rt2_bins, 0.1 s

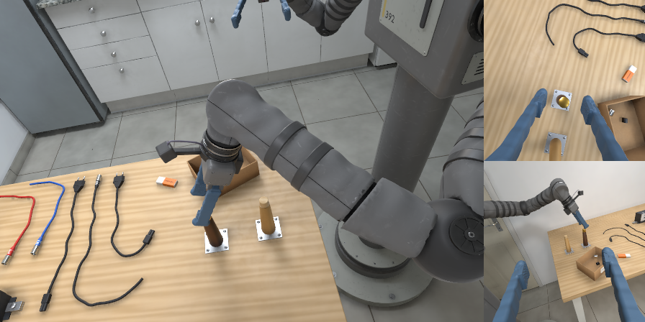R 356 -239 313, 32 91 -25, 94 -34 -4, 124. L 629 181 166, 43 -4 -90, -10 -100 0, 60. Camera 562 579 699, -6 -67 -74, -96 25 -15

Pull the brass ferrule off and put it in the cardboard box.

0 128 128 128 128 128 128 0 128 128 122 128 128 128 169
